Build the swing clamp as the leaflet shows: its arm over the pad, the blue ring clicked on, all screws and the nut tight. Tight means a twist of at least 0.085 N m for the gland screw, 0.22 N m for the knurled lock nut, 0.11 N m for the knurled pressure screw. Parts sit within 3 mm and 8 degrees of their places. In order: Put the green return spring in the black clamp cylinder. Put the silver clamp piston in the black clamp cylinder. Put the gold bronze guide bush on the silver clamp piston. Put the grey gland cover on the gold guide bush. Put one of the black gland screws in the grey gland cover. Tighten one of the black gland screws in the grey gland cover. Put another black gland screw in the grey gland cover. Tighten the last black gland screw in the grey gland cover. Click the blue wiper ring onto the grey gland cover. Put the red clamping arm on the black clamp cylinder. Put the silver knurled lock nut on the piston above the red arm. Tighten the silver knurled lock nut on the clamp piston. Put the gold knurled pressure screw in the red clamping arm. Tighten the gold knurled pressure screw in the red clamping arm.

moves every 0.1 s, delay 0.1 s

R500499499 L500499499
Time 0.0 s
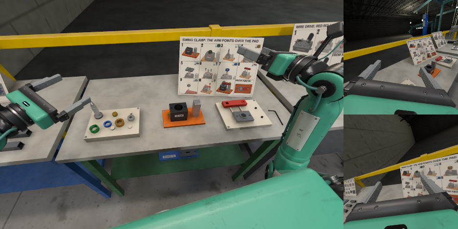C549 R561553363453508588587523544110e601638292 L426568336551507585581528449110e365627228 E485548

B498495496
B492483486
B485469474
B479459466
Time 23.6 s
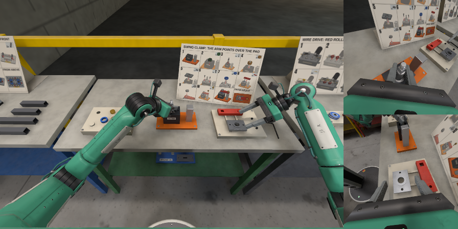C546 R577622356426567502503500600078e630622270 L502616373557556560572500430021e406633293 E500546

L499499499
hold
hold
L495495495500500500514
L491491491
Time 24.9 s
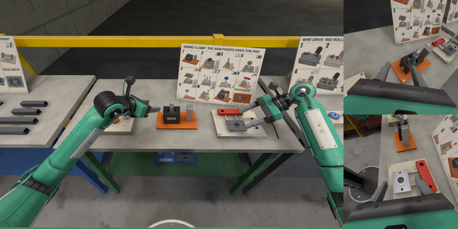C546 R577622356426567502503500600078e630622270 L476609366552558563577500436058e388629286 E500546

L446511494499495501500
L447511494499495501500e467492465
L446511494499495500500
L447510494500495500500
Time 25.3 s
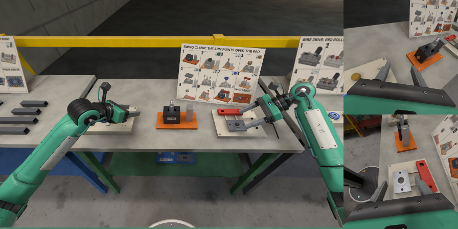C546 R577622356426567502503500600078e630622270 L451614364547558566581500442058e369625266 E500546

L450510495500495501500
L455509495499496501500
L466506496499497500500
L478504497500498500500
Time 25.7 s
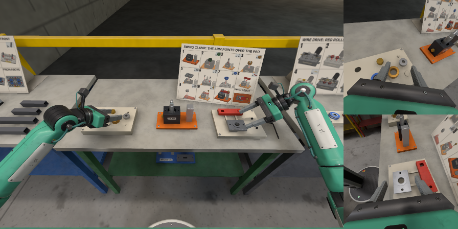C546 R577622356426567502503500600078e630622270 L432618362543559568585500447058e358618253 E500546

L491502498
hold
hold
hold
hold
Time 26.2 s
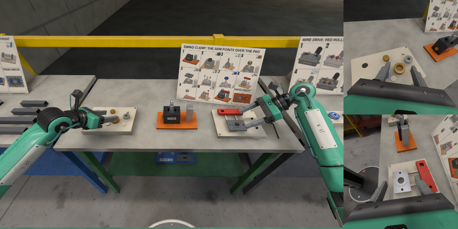C546 R577622356426567502503500600078e630622270 L430619362542559569585500447058e357617252 E500546

hold
L501499499
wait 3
L501504502
L503509504
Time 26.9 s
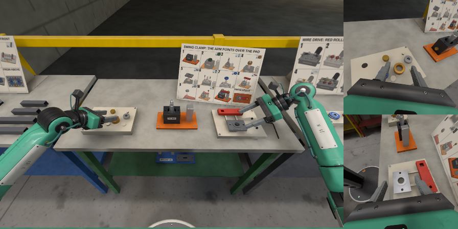C546 R577622356426567502503500600078e630622270 L430619362542559569585500447058e357618252 E500546

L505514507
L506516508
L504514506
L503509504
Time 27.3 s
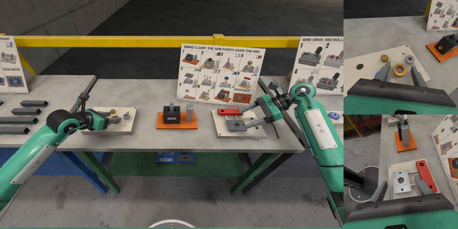C546 R577622356426567502503500600078e630622270 L432625365542559569585500447058e360621253 E500546

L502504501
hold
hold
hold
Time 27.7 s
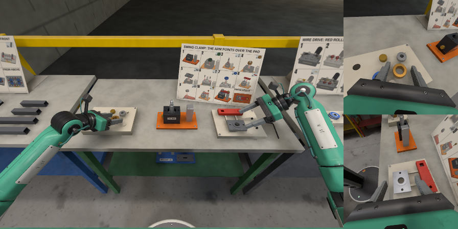C546 R577622356426567502503500600078e630622270 L433627366542559569585500447058e361623253 E500546

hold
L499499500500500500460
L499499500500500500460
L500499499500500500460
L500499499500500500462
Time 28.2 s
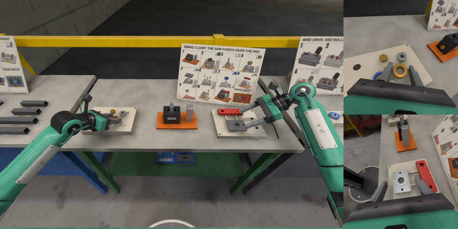C546 R577622356426567502503500600078e630622270 L433627366542559569585500447038e361622254 E500546

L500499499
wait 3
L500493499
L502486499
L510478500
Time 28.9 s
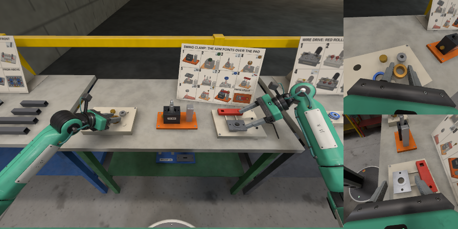C546 R577622356426567502503500600078e630622270 L433625366542559568585500447038e361622255 E500546

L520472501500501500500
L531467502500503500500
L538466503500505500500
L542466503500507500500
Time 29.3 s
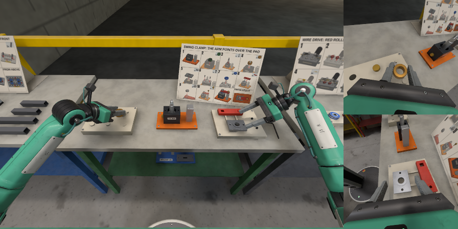C546 R577622356426567502503500600078e630622270 L445613367545560567583500444038e367622267 E500546

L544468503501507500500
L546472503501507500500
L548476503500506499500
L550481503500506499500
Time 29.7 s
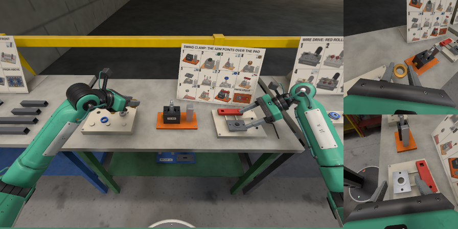C546 R577622356426567502503500600078e630622270 L464601369551559562577500437038e378622285 E500546

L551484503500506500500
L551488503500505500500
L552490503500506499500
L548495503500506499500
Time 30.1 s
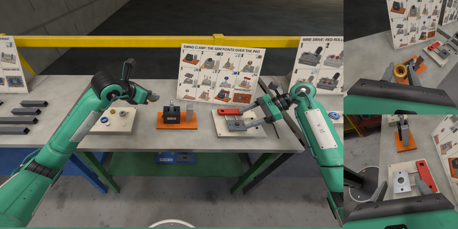C546 R577622356426567502503500600078e630621270 L486596371556560558572500430038e393621299 E500546

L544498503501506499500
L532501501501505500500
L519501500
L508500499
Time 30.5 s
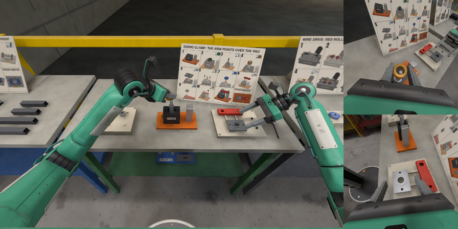C546 R577622356426567502503500600078e629621270 L500596372560559554567500426038e403620305 E500546

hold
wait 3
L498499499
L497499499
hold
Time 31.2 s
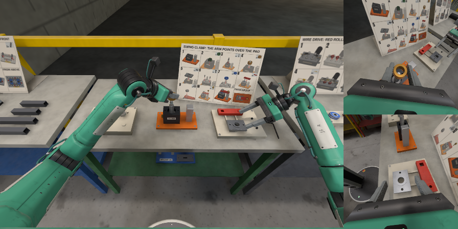C546 R577622356426567502503500600078e630622270 L501597372560559554567500426038e404620305 E500546

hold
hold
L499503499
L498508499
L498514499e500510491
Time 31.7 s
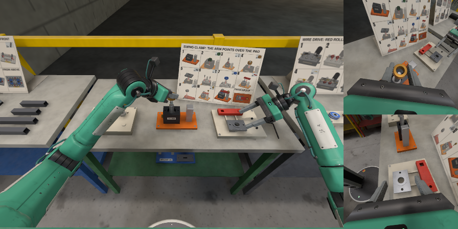C546 R577622356426567502503500600078e630622270 L501597372560559554567500426038e404621305 E500546

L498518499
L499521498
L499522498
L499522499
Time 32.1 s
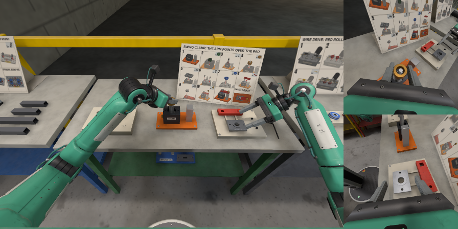C546 R577622356426567502503500600078e630622270 L500605372560559554567500426038e403625300 E500546

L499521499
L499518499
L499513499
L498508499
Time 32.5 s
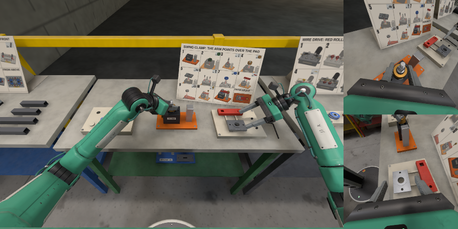C546 R577622356426567502503500600078e630622270 L500615372560559554567500426038e402629295 E500546

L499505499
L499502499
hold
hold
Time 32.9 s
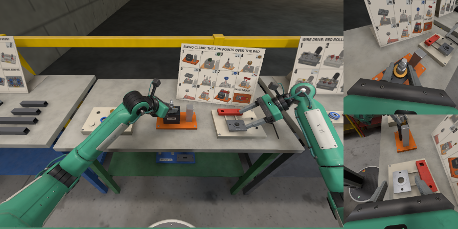C546 R577622356426567502503500600078e630622270 L500617372560559554567500426038e402630295 E500546

L498499499500500500516
hold
hold
hold
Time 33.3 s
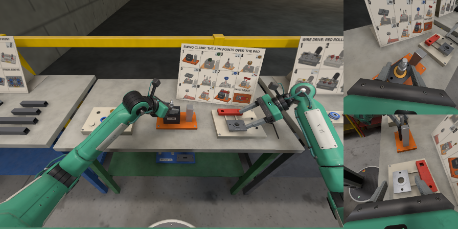C546 R577622356426567502503500600078e630622270 L500617372560559554567500426054e401630295 E500546

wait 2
R496505498
R492512498
R488517498
R487518499
R489516499
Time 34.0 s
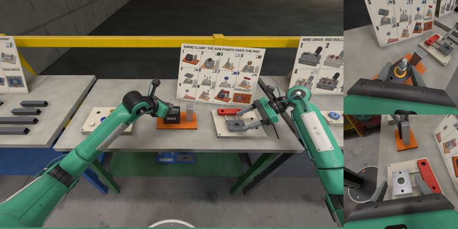C546 R574628355426567502503500600078e628624268 L500617372560559554567500426054e401630295 E500546

R493511499
R496505499
hold
hold
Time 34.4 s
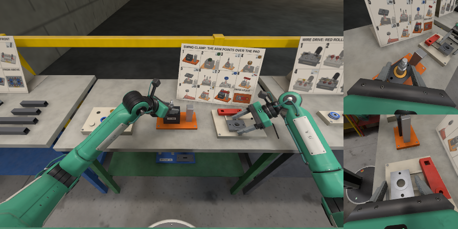C546 R572632355426567502502500600078e627626267 L500617372560559554567500426054e401630295 E500546

R499499499
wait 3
R499499499500500500460
R499499499500500500460
R499499499500500500460
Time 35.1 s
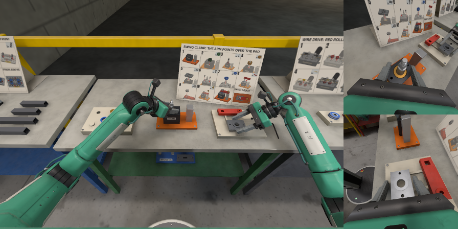C546 R571632355426567502503500600058e627626267 L500617372560559554567500426054e401630295 E500546

R500499499500500500490
R500499499500500500490
R500499499500500499490
L500499499
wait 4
R498492499 L495495495
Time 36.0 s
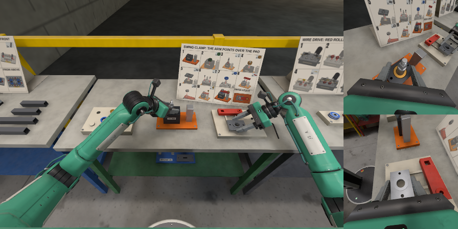C546 R572632355426567502502500600058e627626267 L500617372560559554567500426054e402630295 E500546

R495484500 L489492491
R484474502e493498516 L478489487
R472468503500499501500 L467490486500498500500
R462464505 L455496489500494500500
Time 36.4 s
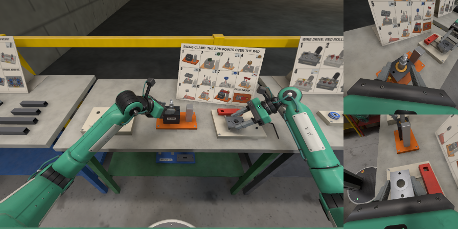C546 R567625356426567502503500600058e626625270 L494614368559559554567500426054e397629293 E500546

R459463506 L447503493500489500500
R455464507 L444506496500487500500
R453467508e474496534 L442506496500485500500
R451472508e470497533 L443506496500485500500
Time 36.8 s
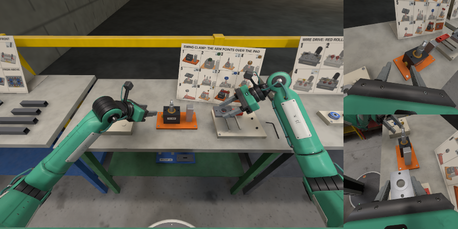C546 R547610360426567501502500600058e617622286 L469615366549559564580500440054e380628278 E500546

R449476508e469496532 L443506496500485500500
R448480508501499501500e468495530 L443506495500485500500
R446484509e466496528 L443506495500485500500
R446487509500500501500e464496526 L443505495501485500500
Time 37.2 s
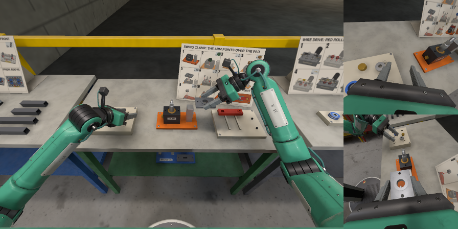C546 R526602364426567501501500600058e604620299 L446618364534559573591499458054e368626264 E500546

R446490509 L443506495501485501500
R449494509500500501500 L447505495500486501500
R453497508 L452504495500487500500
R466500506 L465503496500490500500
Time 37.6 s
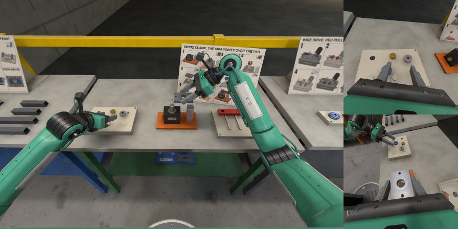C546 R506599367425566500501500600058e593619306 L426620363520559578597500475054e362622253 E500546

R479501503 L477502497500494501500
R492501501 L491500499500497501500
L498499499
hold
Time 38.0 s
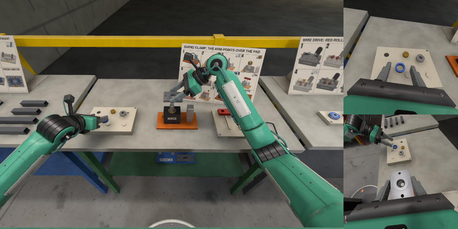C546 R498600369425566501501500600058e586618309 L417622362514559579599500483054e359620247 E500546

hold
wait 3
R503498498 L503499499
hold
L502498499
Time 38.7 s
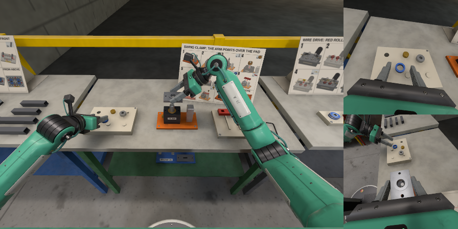C546 R498601369425566501501500600058e586618309 L417622362514559579599500483054e359620247 E500546

hold
hold
R499503500501500500500e495503499
R497509502502500500500
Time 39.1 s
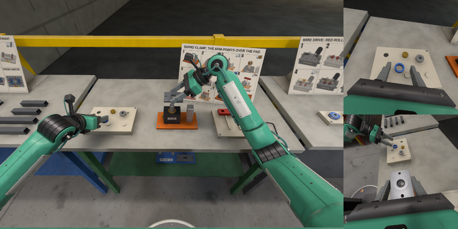C546 R498601369425566501501500600058e587618309 L418621362514559580599500483054e359621247 E500546

R497517501
R500521500
R502521499
R502518499
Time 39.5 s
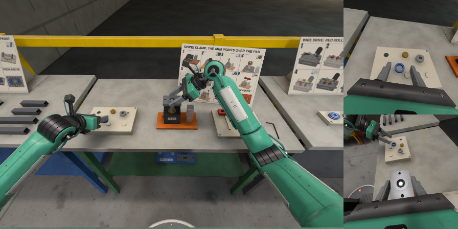C546 R497609369425566502501498600058e586622306 L418621362514559579599500483054e359621247 E500546

R501518499
R501519499 L501499499
R501516499
R501512499
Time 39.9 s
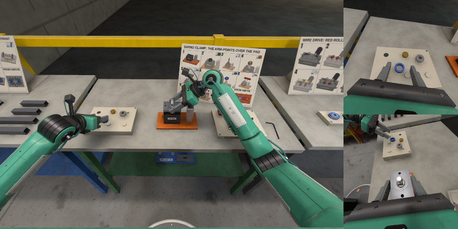C546 R497617369425566501501498600058e587625303 L418622362514559579599500483054e359621247 E500546

R502505499
hold
hold
hold
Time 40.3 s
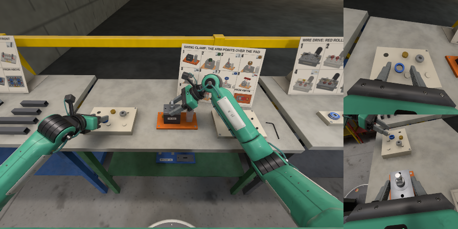C546 R497619370425566502501499600058e587626302 L418622362514559580599500483054e359621247 E500546

hold
R501500499501500500514
hold
hold
hold
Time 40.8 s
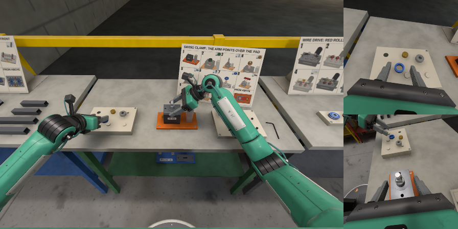C546 R497620370425566502501498600072e587626302 L418621362514559580599500483054e359621247 E500546

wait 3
R506496499e499500501
R513492499
R524486497500500499500
R534482495500498498500
R543481492500490495500
